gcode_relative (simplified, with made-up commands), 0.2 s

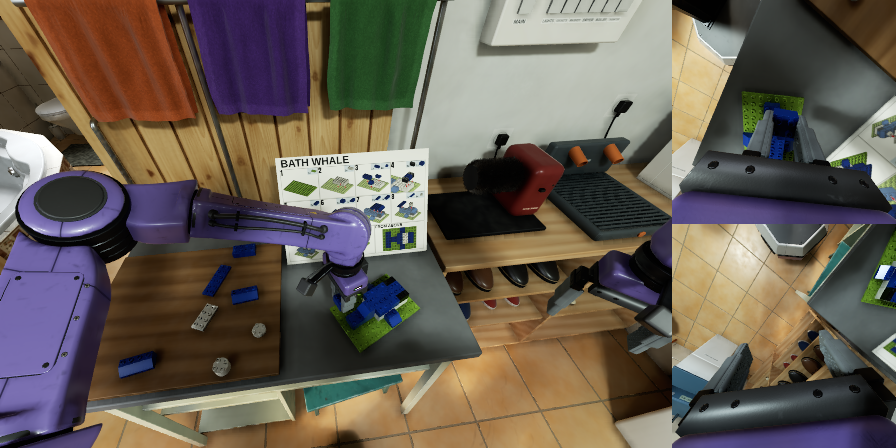R 350 -377 237, 0 0 -100, 50 86 0, 94. L 439 14 105, -1 1 -100, 83 55 0, 30. Base. Camera 132 5 635, 71 5 -70, 7 -100 0

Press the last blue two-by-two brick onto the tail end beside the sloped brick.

T1 G91 G1 X0.0 Y-0.3 Z-0.1
T2 G91 G1 X-1.4 Y-10.5 Z-15.4 A-0.2 B0.0 C1.9 S0.0
